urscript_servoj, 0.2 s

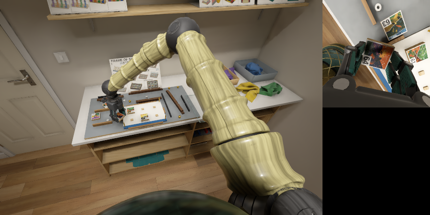R joints 109 12 39 85 120 49 17, 820 -33 955, 0 0 -100, 58 -81 0, 57. Torso joints 798. Base. Head -24 44. Camera 125 -34 1650, 66 -29 -70, -41 -91 0
servoj([1.9047, 0.2147, 0.6864, 1.4801, 2.0949, 0.8554, 0.2930])
rq_move(124)
set_torso([0.798])
set_base([0.000, 0.000, 0.0000])
set_head([-0.4180, 0.7712])

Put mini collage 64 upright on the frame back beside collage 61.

servoj([1.8913, 0.2729, 0.7037, 1.4935, 2.0592, 0.8728, -0.0125])
rq_move(147)
set_base([0.000, 0.000, -0.0002])
set_head([-0.4157, 0.7712])
